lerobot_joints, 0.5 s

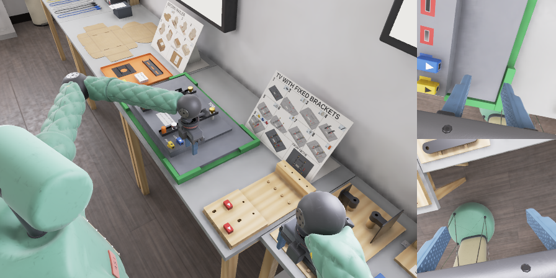R joints 103 68 -80 134 -71 103 -112, 520 -294 289, 0 0 -100, 0 -100 0, 110. L joints 74 69 -73 129 87 -95 59, 589 333 103, 0 0 -100, 1 -100 0, 44. Torso joints 580. Camera 161 -462 1019, 39 61 -69, 84 -54 0
{"right_j1.pos": 102.8, "right_j2.pos": 68.1, "right_j3.pos": -79.5, "right_j4.pos": 133.7, "right_j5.pos": -71.0, "right_j6.pos": 102.6, "right_j7.pos": -111.8, "right_grip.pos": 100, "left_j1.pos": 74.1, "left_j2.pos": 69.2, "left_j3.pos": -72.6, "left_j4.pos": 128.5, "left_j5.pos": 86.9, "left_j6.pos": -95.4, "left_j7.pos": 58.7, "left_grip.pos": 40, "t1.pos": 579.8}

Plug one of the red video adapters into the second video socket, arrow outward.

{"right_j1.pos": 102.8, "right_j2.pos": 68.1, "right_j3.pos": -79.5, "right_j4.pos": 133.8, "right_j5.pos": -71.0, "right_j6.pos": 102.5, "right_j7.pos": -111.8, "right_grip.pos": 100, "left_j1.pos": 74.9, "left_j2.pos": 55.7, "left_j3.pos": -73.5, "left_j4.pos": 129.3, "left_j5.pos": 85.7, "left_j6.pos": -98.3, "left_j7.pos": 72.5, "left_grip.pos": 40, "t1.pos": 580.3}
